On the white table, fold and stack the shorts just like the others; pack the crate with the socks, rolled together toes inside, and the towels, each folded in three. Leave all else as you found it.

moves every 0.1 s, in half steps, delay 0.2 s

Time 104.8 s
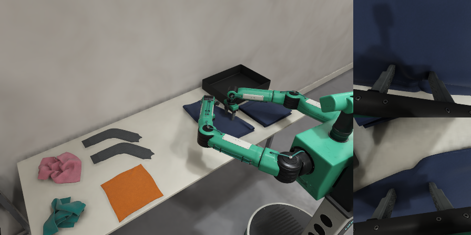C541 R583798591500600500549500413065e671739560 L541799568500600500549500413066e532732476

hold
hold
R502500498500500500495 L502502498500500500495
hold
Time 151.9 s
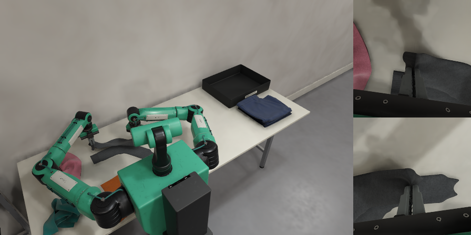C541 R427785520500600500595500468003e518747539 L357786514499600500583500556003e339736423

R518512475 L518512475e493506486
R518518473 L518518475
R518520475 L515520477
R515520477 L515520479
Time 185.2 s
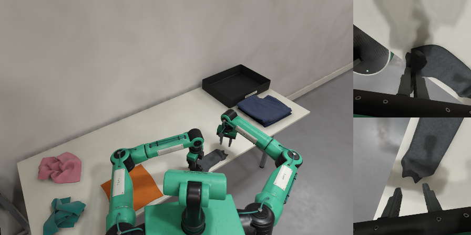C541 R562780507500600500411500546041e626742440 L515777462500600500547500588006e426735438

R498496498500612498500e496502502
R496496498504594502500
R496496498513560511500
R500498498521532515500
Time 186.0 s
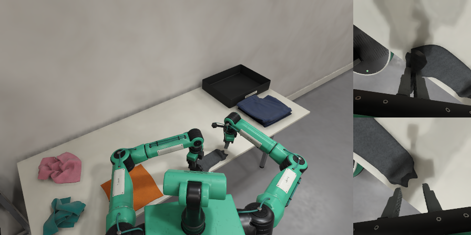C541 R562780507491599513504487599041e632745434 L515777462500600500547500588006e426735438

R498498498521518521500
R498496498521516523500
R498496498519516523500
R498498500519516523500
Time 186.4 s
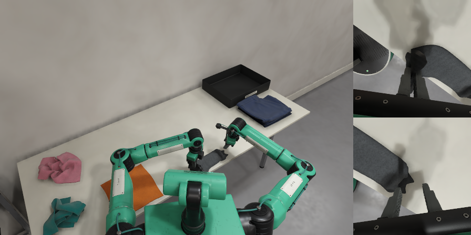C541 R562780507480593529520474595041e639747427 L515777463500600500547500588006e426735438

R496498500519516523500
R496498498519516523500
R498496498518516525500
R498498498518514527500
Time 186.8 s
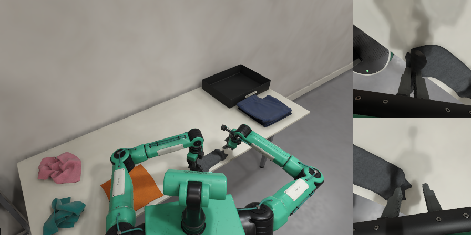C541 R562780508469584544536467587041e646750419 L515777462500600500547500588006e426735438

R496498500516514527500
R494498498514512525500e514524469
R494496498513510523500e502556470
R494498498513508519500e490580471
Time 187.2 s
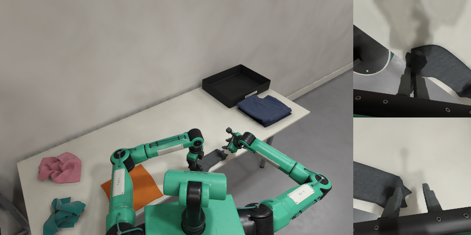C541 R561780508459569560553465577041e651753410 L515777462500600500547500588006e426735438

R496500498513508519500e480596469
R492502496513508523500e470608462
R490504493514510527500e463614456
R488506493514510531500e457608453
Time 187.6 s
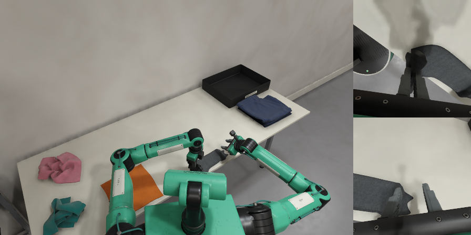C541 R561780508454559567562467571041e650765405 L515777463500600500547500588006e426735438

R486508493514510531500e457598451
R485508491516508531500e453588453
R485510491516508531500e447586451
R485510491514506531500e439584452
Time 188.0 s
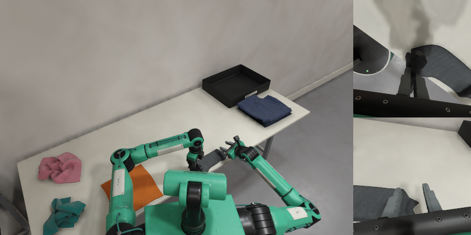C541 R559782507448539576574476563041e640791392 L515777462500600500547500588006e426735438

R485508491514506531500e433578454
R487506491514504531500e435568456
R488506493514504531500e440556460
R492504496514502531500e450544467
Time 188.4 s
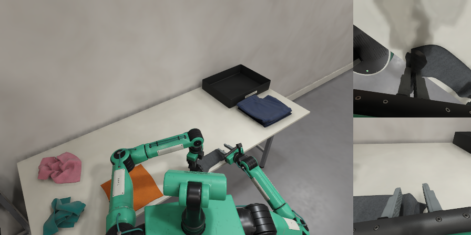C541 R556785505445519581581488558041e627807382 L515777462500600500547500588006e426735438

R496504496510502527500e462530474
R498512498e475518484
R498518500504500504500e486510493
R498520500e496502498
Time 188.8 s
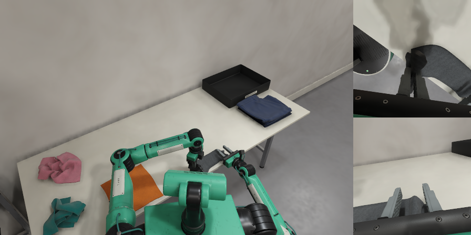C541 R555786504444501583583500556041e619814375 L515777463500600500547500588006e426735438

R498518498500500500500e504498498
hold
hold
R498498498
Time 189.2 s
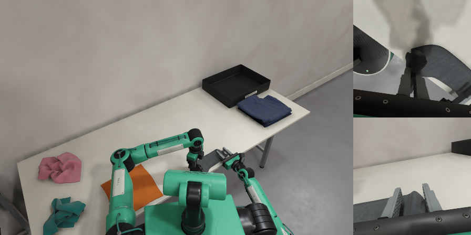C541 R555790505444500583583500556041e619815374 L515777463500600500547500588006e426735438

hold
R498502498
R496508498
R496514500
R498516500
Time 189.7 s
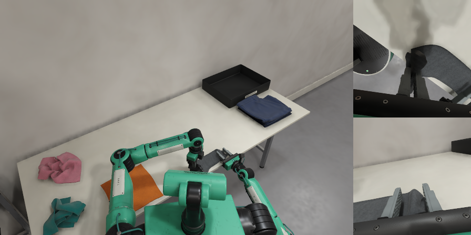C541 R555792505444500583583500556041e619815374 L515777462500600500547500588006e426735438

R498514498
R498512496
R498510498
R498506498
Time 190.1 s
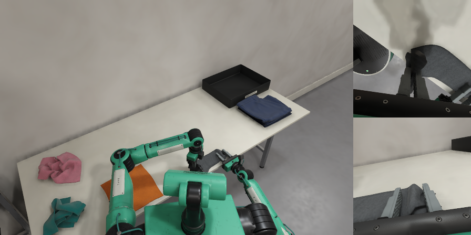C541 R554795505444500583583500556041e620814374 L515777462500600500547500588006e426735438

R498502498
hold
hold
hold
R498500498
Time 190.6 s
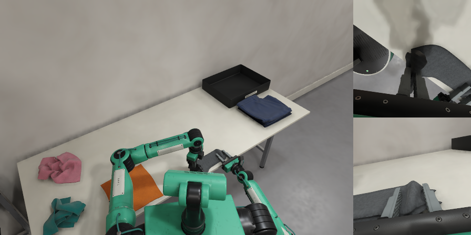C541 R554796505444500583583500556041e620814374 L515777462500600500547500588006e426735438

R498502498
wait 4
R498502498500500500495
R496502496500500500490
R494502496500500498490
R494502496500500498496
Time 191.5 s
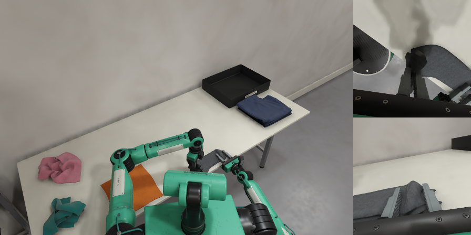C541 R554796505444500583583501556039e621814374 L515777462500600500547500588006e426735438

R494502496
R494502496500500498495
R492502494
R494502494500500500496
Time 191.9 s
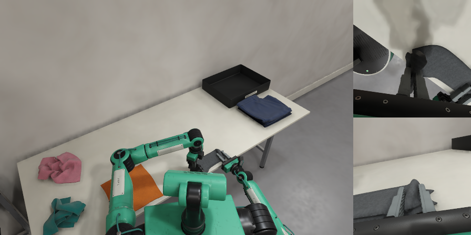C541 R554796504444500583583501556027e620814373 L515777462500600500547500588006e426735438

R494502496
R494502496500500498495e504496502
R494502494e504498502
R494502496500500498496e500500502
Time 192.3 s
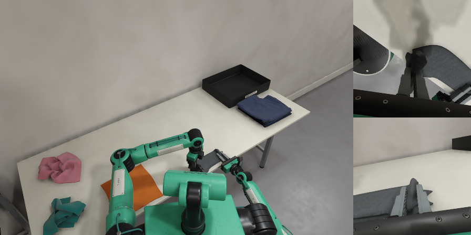C541 R553796504444499583583501556013e619815373 L515777462500600500547500588006e426735438

R494502496e496504502
R494502496500500500497e496502500
R494502496e494502500
R492502494
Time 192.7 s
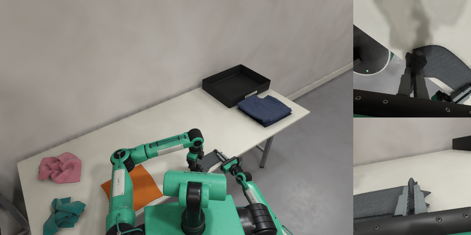C541 R552796503444500583583500556006e618815372 L515777462500600500547500588006e426736438

hold
R492502496
R494502496
hold
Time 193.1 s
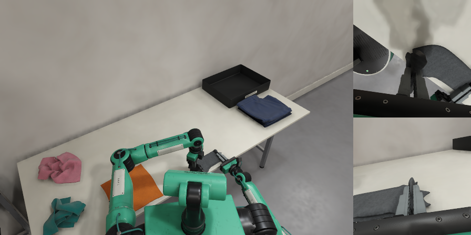C541 R551796503444499583583500556006e617816372 L515777462500600500547500588006e426735438

hold
R496496496507498486500
R494492496518498473500
R492490494522500465500
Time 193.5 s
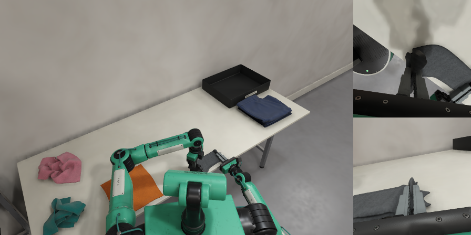C541 R551796503444499583583499556006e617816372 L515777462500600500547500588006e426735438

R494490494524500465490e519488509
R494490496522500465500e523484512
R494490496522500465500e523484513
R492490496524500465500e515488511
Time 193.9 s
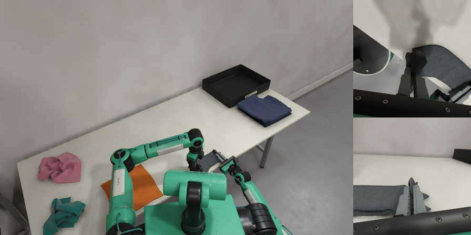C541 R550795502444500583579471554005e621813373 L515777462500600500547500588006e426735438

R492490494524498467500e513488509
R492490494522498467500e513488509
R494492494522500467500e513488509
R494496494524500467500
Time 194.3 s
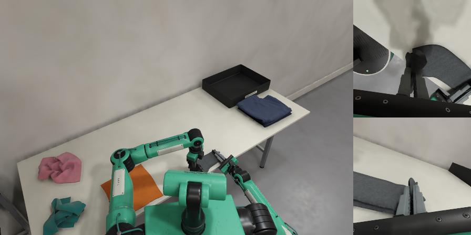C541 R549794501444500583570448548005e623812374 L515777463500600500547500588006e426735438

R492498494522500467500
R492498496522500465500
R492498494522500465500
R492498494524500467500
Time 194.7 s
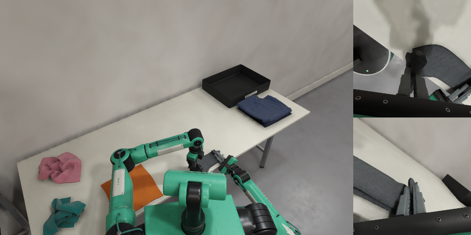C541 R548793500444500583555426537005e626810375 L515777462500600500547500588006e426735438

R492498494524500467500
R492496494522500465500e502498504
R494496494522500465500e496504502
R494498496522498467500e490508499
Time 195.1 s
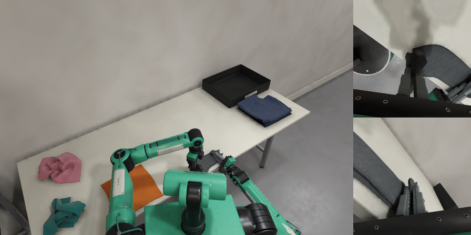C541 R547793500444500583532408521005e627809376 L515777462500600500547500588006e426735438

R492498496522498467500
R492498494524500467500
R494498494524500467500e492506497
R494498494522500465500
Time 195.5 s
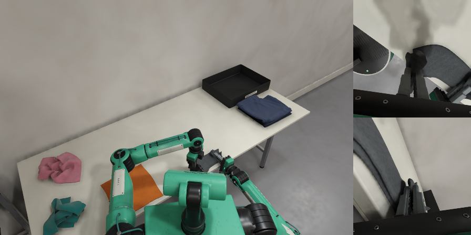C541 R546793499443500582509401506005e626810375 L515777463500600500547500588006e426735438

R494498496522500465500e492506501
R492498496524500467500
R492498494524500467500e494504502
R492496494522500465500e490506499
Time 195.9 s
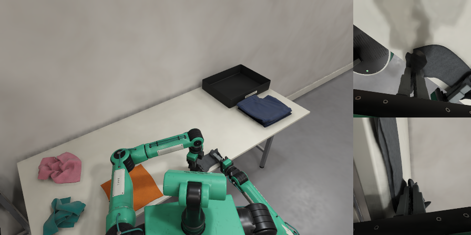C541 R545793498444500583487401492005e624811374 L515777462500600500547500588006e426735438

R492498494522500467500e488506497
R492498494522500467500e494504500
R492498494524500467500e494506500
R492496494524500465500e490508499
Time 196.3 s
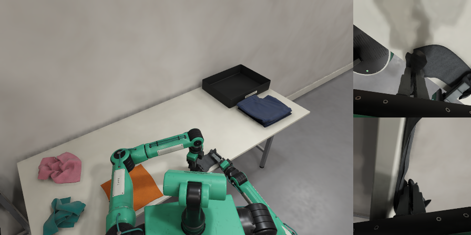C541 R543793497444500583462411474005e622813373 L515777462500600500547500588006e426735438

R494496496522500465500e492504499
R494498496522500467500e494502502
R492498494522498467500e498502502
R492498494522500467500e494504500
